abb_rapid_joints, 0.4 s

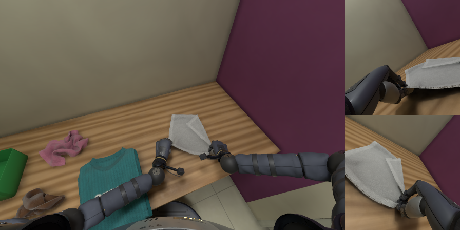R joints 48 51 -106 107 -8 -59 113, 435 -217 28, 10 5 -99, 99 -14 10, 0, tips 17 39 125, 22 52 126, 8 52 126, -13 47 122, -27 49 109. L joints 6 19 -60 90 -65 -45 101, 473 13 50, 57 -19 -80, -81 3 -59, 0, tips 17 -39 124, 22 -52 126, 3 -45 124, -12 -47 122, -28 -48 109. Torso joints 846. Base. Head 0 52. Camera 126 0 752, 62 0 -78, 0 -100 0
T_ROB_R: MoveAbsJ [47.6,50.5,-105.8,107.1,-7.9,-59.4,112.8], vmax, fine, tool0;
T_ROB_R: g_MoveTo 0.0;
T_ROB_R: Set_thumb [17.1,39.4,124.8];
T_ROB_R: Set_index [21.8,52.0,126.2];
T_ROB_R: Set_middle [8.0,52.1,125.6];
T_ROB_R: Set_ring [-12.6,46.8,121.7];
T_ROB_R: Set_little [-27.1,48.5,109.5];
T_ROB_L: MoveAbsJ [6.1,18.9,-60.0,89.8,-64.7,-45.3,100.9], vmax, fine, tool0;
T_ROB_L: g_MoveTo 0.0;
T_ROB_L: Set_thumb [16.5,-39.2,124.4];
T_ROB_L: Set_index [22.1,-51.7,126.1];
T_ROB_L: Set_middle [3.0,-44.7,123.9];
T_ROB_L: Set_ring [-12.4,-46.9,122.0];
T_ROB_L: Set_little [-27.9,-48.4,109.3];
Set_torso [846.3];
Set_base [0.0,0.0,0.0];
Set_head [-0.1,51.6];

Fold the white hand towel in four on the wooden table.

T_ROB_R: MoveAbsJ [52.1,54.2,-105.2,113.4,-4.7,-60.8,110.4], vmax, fine, tool0;
T_ROB_R: Set_thumb [20.8,80.5,100.9];
T_ROB_R: Set_index [18.7,26.6,113.1];
T_ROB_R: Set_middle [4.8,39.9,118.6];
T_ROB_R: Set_ring [-12.6,47.6,121.7];
T_ROB_R: Set_little [-27.0,48.5,109.5];
T_ROB_L: MoveAbsJ [9.4,20.4,-58.6,99.6,-44.2,-49.6,82.4], vmax, fine, tool0;
T_ROB_L: Set_thumb [20.8,-78.3,101.2];
T_ROB_L: Set_index [18.0,-26.3,112.6];
T_ROB_L: Set_middle [5.5,-37.0,119.4];
